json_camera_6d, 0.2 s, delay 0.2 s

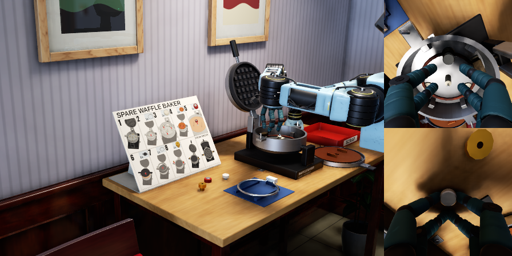R 450 87 2045, -2 96 28, 99 -1 11, 18, tips 19 -17 130, 19 18 130, -19 5 130, -19 -5 130. L 319 -6 1827, -1 96 28, -25 -27 93, 35, tips 19 25 131, 19 -25 131, -19 -25 131, -19 25 131. Base. Camera 664, 1 -96 -28
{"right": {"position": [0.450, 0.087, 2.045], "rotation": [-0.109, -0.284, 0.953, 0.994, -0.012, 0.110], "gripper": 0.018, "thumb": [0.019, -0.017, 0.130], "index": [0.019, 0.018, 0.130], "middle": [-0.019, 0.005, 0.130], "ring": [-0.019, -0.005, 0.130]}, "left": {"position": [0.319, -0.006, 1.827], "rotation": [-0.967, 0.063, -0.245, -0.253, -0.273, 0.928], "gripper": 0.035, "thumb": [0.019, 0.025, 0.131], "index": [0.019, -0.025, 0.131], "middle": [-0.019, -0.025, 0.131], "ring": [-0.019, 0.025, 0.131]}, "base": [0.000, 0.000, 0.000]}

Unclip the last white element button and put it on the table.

{"right": {"position": [0.450, 0.088, 2.045], "rotation": [-0.108, -0.282, 0.953, 0.994, -0.013, 0.109], "gripper": 0.004, "thumb": [0.019, -0.005, 0.126], "index": [0.019, -0.001, 0.122], "middle": [-0.019, -0.013, 0.119], "ring": [-0.019, 0.013, 0.119]}, "left": {"position": [0.322, 0.021, 1.836], "rotation": [-0.967, 0.063, -0.246, -0.254, -0.273, 0.928], "gripper": 0.022, "thumb": [0.019, 0.022, 0.130], "index": [0.019, -0.020, 0.130], "middle": [-0.019, -0.021, 0.130], "ring": [-0.019, 0.021, 0.130]}, "base": [0.000, 0.000, 0.000]}
